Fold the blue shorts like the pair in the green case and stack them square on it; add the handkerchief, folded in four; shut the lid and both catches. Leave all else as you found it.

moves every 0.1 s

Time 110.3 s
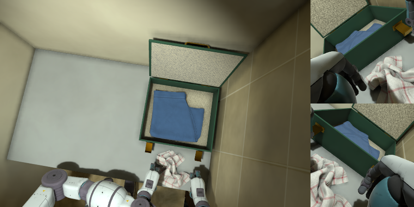C581 R549804194500600500507500600037t521529653i530586654m506587654e507770066 L497807200500600500476500403036t522471653i530414655m506414654e380781195

hold
hold
hold
R499503501500498500500t500496500i500504500m500504500 L501504500500501500500e499503495
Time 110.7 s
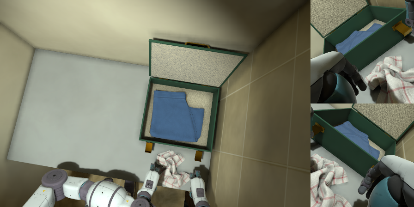C581 R549804194500600500507500600037t521529653i530586654m506587654e507770066 L497807200500600500476500403036t522471653i530414655m506414654e380781195

R497507503500496501500 L503508500500503500500e498506490
R494511506501494501500t500497500 L504513499500505500500e496509486
R493514507501493500500 L505515499500507500500e494506491
R493516507501492500500 L505517499500508500500e493502498
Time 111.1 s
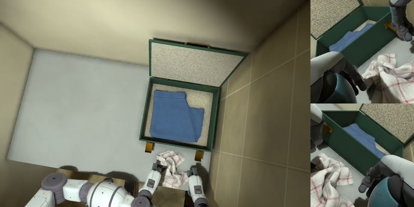C581 R546809196500600501497499600044t521526653i530590654m506591654e509770066 L499812200500600500468500405036t522471653i530414655m506414654e379783190

R494516507501491500500 L504516500501508499500e492499504
R494517506501490500500 L504517499501508499500e491498505
R495517504501490500500 L504516499500508499500
R497518502501493501500 L503515499500506499500
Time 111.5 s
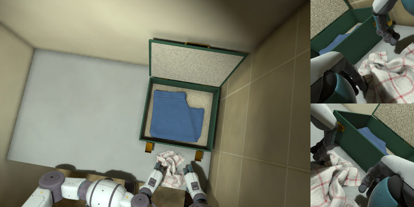C581 R544817198500600502483498599044t521526653i530590654m506591654e512769067 L501819200500600501457501410036t522471653i530414655m506414654e376783192

R498519501500497501500 L502516499500503500500
R498519500500499500500 L501515500
R499518500 L501514500500501500500
R499515500500499500500 L500511500
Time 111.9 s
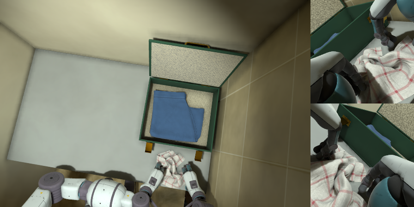C581 R543825198499600502481498598044t521526653i530590654m506591654e512770068 L501825199500600501455501411036t522471653i530414655m506414654e375783191

R499510501 L500507500
R500505501
R500502500
L500500500
hold
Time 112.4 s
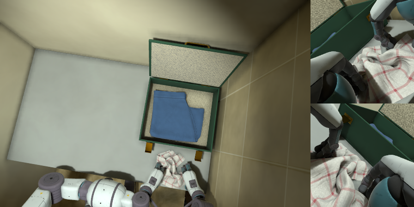C581 R543827199499600502480498598044t521526653i530590654m506591654e512770068 L501827199500600501455501411036t522471653i530414655m506414654e374784191

hold
R500502500 L500502500
R500504500 L500504500
R500505500 L500505500
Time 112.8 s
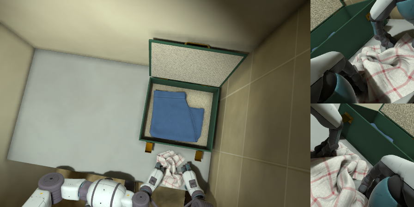C581 R543828199499600502481498598044t521526653i530590654m506591654e511770068 L501828199500600501455501411036t522471653i530414655m506414654e374784190

R500504500 L500505500
R500505500 L500505500
R500505500 L500506500
R501504500 L500505500
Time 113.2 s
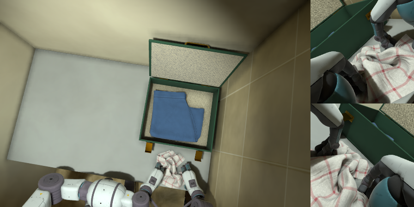C581 R543829199499600502481498598044t521526653i530590654m506591654e511771068 L501828199501600501455501411036t521470653i530414654m506414654e374784190

L500503500
hold
R500503501
L500502500
R500502500
hold
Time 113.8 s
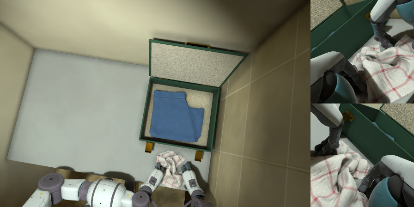C581 R543829199499600501480499598044t521526653i530590654m506591654e512771068 L501828199500600501455501411036t521470653i530414655m506414654e374784190

Lt501500501
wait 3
Rt500500501 Lt501501500
Rt500502500m500499500 Lt501497500i500502500m500501500
R500503500500500500500t500505500i500497500m500496500 L500503501500500500500t500494500i500505500m500504500
R500504501499500500500t500506500 L500503501499500500500m500504500
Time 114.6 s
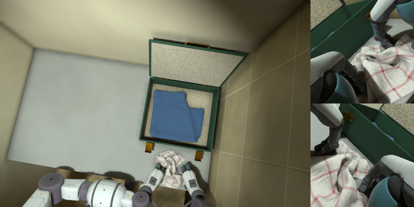C581 R543829198499600501481499598044t521526653i530590654m506590654e511771068 L501828199500600501455501411034t521469654i530415655m506414654e374784190

R500503501i500497500m500496500 Lt500493499i500505500m500504500
Rt500505500i500497501m500496501 L500502502t500493499i500505500m500504500
Rt500506499i500497500m500496500 L500502501i500505500m500504500
Rt500506500i500496500m500495500 Lt500496500i500505500m500504500
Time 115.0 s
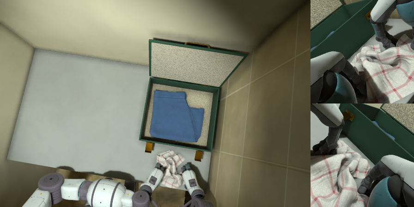C581 R543829199500600500481500598034t521530653i530586655m506584655e512771069 L501828199500600500455500411019t521461653i530422655m506421654e374784190

Rt500505500i500495500m500494500 L500503500t500497500i500505500m500504500
Rt500505500i500496500m500495500 Lt500496500i500505500m500504500
Rt501506500i500495500m500495500 L500503500499500501500t500496500i500505500m500504500
Rt501507500i500495500m500495500 Lt500495500i500505500m500505500
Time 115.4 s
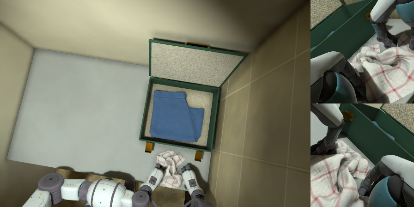C581 R543829198500600500481500598025t521533654i530580655m506577655e512771069 L501828199500600500455500411010t521458653i530429655m506426654e374784190

R501503501t501507499i500495500m500495500 Lt500495500i500505500m500505500
Rt500508499i500495500m500495500 L499502500t500495500i500505500m500505500
R500502501t500507499i500495500m500495500 Lt500495500i500505500m500505500
Rt500506500i500495500m500495500 Lt500494500i500505500m500505500
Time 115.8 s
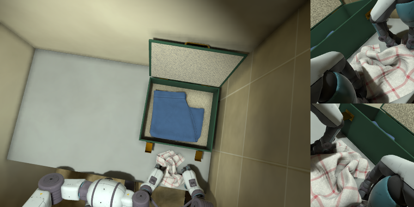C581 R543829198499600500480500598011t521540653i530574655m506571655e512771069 L501828199500600499455499411000t521453654i530434655m506432654e374784190

R500502501t500505500i500495500m500494500 L500503500t500494499i500505499m500505500
R500503500t500506500i500495500m500494500 Lt500498499i500504499m500505500
Rt500507500i500494500m500494500 Lt501495499m500500499
Rt500507500i500494500m500495500 Lt502483495i499511496m500502498
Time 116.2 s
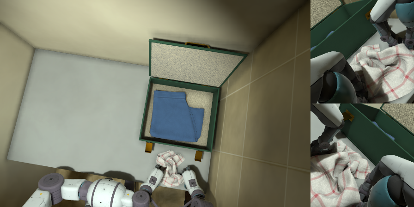C581 R543829198500600500481500598001t521544654i530567655m506563655e512771069 L501828199500600499455499411000t521453654i530435655m506437654e374784190

Rt500508499i500494499 L500502501t503472489i498519492m500505496
R501503501t500510499i500494499 Lt505464484i498525489m501508496
Rt501512497i500493498m500497498
Rt502524491i499485494m501493496
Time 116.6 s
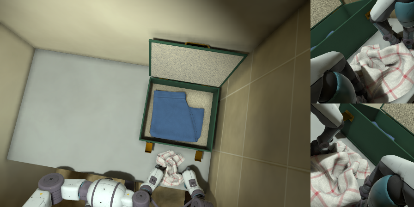C581 R543829199499600500480500598000t521547655i530566656m506562656e512771069 L501828199500600499455499411000t519448653i529435655m506439652e374784190

Rt504535485i498477490m501489494 L500502500
R500503500t505538483i498475489m501488493 Lt506470486i498520490
hold
hold
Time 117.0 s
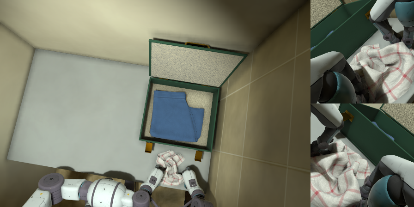C581 R543829199499600500481499598000t520547655i530565656m506561655e512771069 L501828199500600499455499411000t519447652i531439654m507438653e374784190

Rt505538484
R500502500
R500498500500503500500 L499497500500498500500
R500493500500505500500 L498492500501496500500
R500485500500506499500 L498485501501495500500
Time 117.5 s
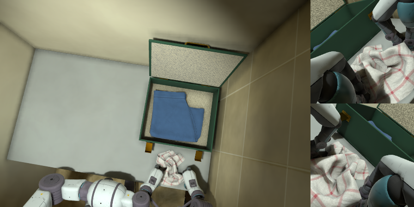C581 R543827199499600500485499599000t520547655i530565656m505561655e510771068 L501826199500600500458500409000t519447652i531439654m507438653e375785189

R500479500500506499500 L497480501500494500500
R500478499500506500500 L496478502500494500500
R500479499500506500500 L495479502500495500500e504498502
R501479499500507500500 L495479503500494501500e505498504
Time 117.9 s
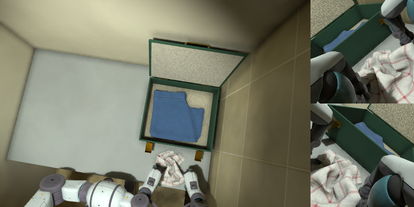C581 R543818198500600501493499600000t520547655i530565656m505561655e508771067 L499818200500600500465500406000t519447652i531439654m507438653e376785189

R501479500499507500500 L494479503500494501500t504487496i499506497m500502500
R501480500499506500500 L493480504500494501500
R502479500500506500500e496504504 L493479505501495500500m500502499
R502480499500506500500 L493480505500495500500t503493498i499504498m500501499
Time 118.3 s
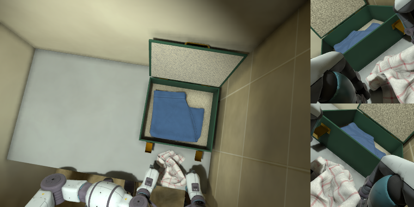C581 R544808198500600500504500600000t520547655i530565656m505561655e506772068 L496808202500600500474501403000t519446653i531437655m506436654e377784189

R502480499500505500500 L493480505500495501500t502496498i499502499m499500500
R502480499500504499500 L493480505500495501500t502497498i499502499m499500500
R502481499500504500500 L493480505500496500500t502501500i500500499m499499501e503496506
R502481500500504500500 L492481506500496500500t502499500
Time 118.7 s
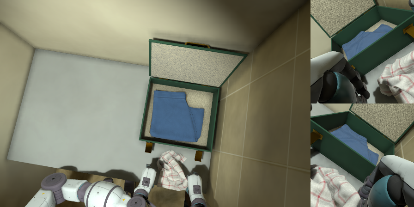C581 R545800198500600501511499599000t521547655i530565656m505561655e507773069 L493799204500600500481500402000t519448652i531435654m505436654e379784190

R502481500500504500500 L492481506500496501500i500501500
R501485500499503500500 L494485504500497501500t502499499
R502490499499503500500 L496490503m501501500
R502495500 L498495502
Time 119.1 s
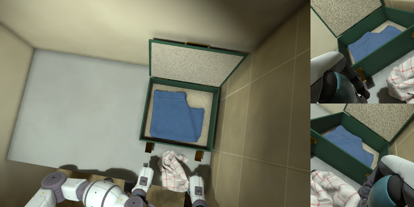C581 R546794198500600500515500599000t521547655i530565656m505561655e508773070 L490793206500600500484500401000t519448652i531436655m506435655e380783192

R500498500
hold
hold
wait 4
R500500501 L501500501 B499500500
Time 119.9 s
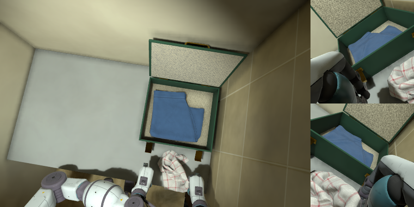C581 R546794198500600500515500599000t521547655i530565656m505561655e508773070 L490793206500600500484500401000t519448652i531436655m506436655e380782192

R501500503 L501500503 B498500500
R501500505 L501500504 B496501500
R501500506 L500500505t501498500 B494501500
R500500506 L500500506 B492501500
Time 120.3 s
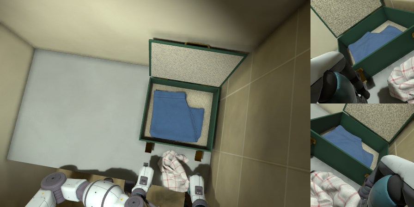C581 R546794198500600500515500599000t521547655i530565656m505561655e510774070 L490793207500600500484500401000t519448652i531436655m506436655e380782191

R501499507 L501499508 B491501500
R501500510 L502500510i500500499 B490501500
R501500512e504506512 L501500512e499496506 B489502500
R502500513 L501500513e498496507 B488502500
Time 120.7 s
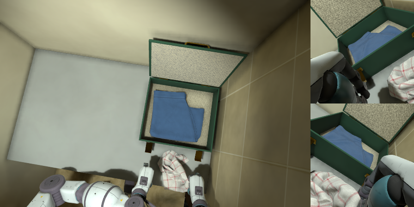C581 R546794198500600500515500599000t521547655i530565656m505561655e511776070 L490793206499600500484500401000t519448652i531435654m506436655e379781188

R502500513 L501499514i500501500m500501499e499496506 B487502500
R501500514 L501500514e499497505 B486502500
R502500515 L502500514e499497506 B485502500
R502500515 L502501515e499497506 B484502500
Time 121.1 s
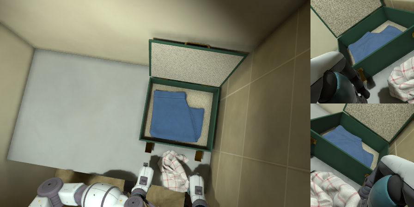C581 R546794198500600500515500599000t521547655i530565656m505561655e514778070 L490793206499600500484500401000t519448652i531435655m506436654e378780185

R502500516 L502500517e500496506 B483502500
R502499516501500500500 L502499517e500496506 B483502500
R502499517 L502500516e500496506 B483502500
R502500517 L502500516e499496506 B484503500
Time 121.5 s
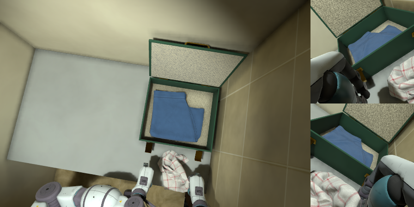C581 R546794198500600500515500599000t521547655i530565656m505561655e517780070 L490793206499600500484500401000t519448652i531435655m506436654e377778180

R502500517 L502499517e499496506 B484503500
R501500516 L501500517e500496505 B484502500
R501500515 L501501516e500497505 B484502500
R503500515 L502499515e500496505 B485502500
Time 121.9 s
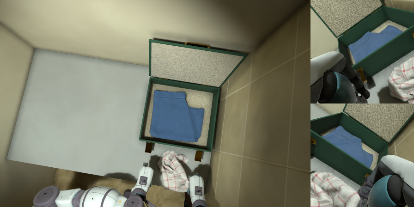C581 R546794198500600500515500599000t521547655i530565656m505561655e519781070 L490793206499600500484500401000t519448652i531435655m506436654e377776176

R502500514 L502500514e500496505 B486502500
R501500514 L501500513e500496505 B487502500
R501501512 L501501512500499499500 B488502500
R501500511 L501500511 B489501500
